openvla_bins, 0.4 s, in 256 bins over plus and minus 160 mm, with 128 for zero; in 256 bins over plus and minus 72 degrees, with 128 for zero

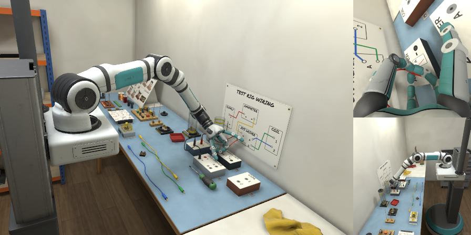R 256 167 1256, 56 79 -25, -20 42 89, 5, tips 0 -3 131, 89 -29 145, 6 5 131, -14 14 130, -89 -29 145. Base. Camera 665, 7 -93 -36

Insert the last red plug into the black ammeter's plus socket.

121 127 131 142 126 141 0 128 128 128 128 128 128 128 128 128 128 128 128 128 128 128 128 128 128
